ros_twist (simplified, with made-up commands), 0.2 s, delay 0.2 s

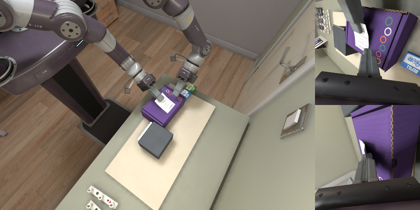R 473 140 111, 84 -8 -54, -54 4 -84, 0. L 526 196 128, -7 -71 -71, 7 70 -71, 0. Base. Camera 681 -163 777, -27 36 -89, 83 55 -3

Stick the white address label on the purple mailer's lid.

right_twist: {linear: {x: 0.000, y: 0.000, z: 0.000}, angular: {x: 0.00, y: 0.00, z: 0.00}}
right_gripper: {position: 0.000}
left_twist: {linear: {x: 0.002, y: -0.037, z: -0.006}, angular: {x: 0.00, y: 0.00, z: 0.00}}
left_gripper: {position: 0.000}
cmd_vel: {linear: {x: 0.000, y: 0.000}, angular: {z: 0.00}}
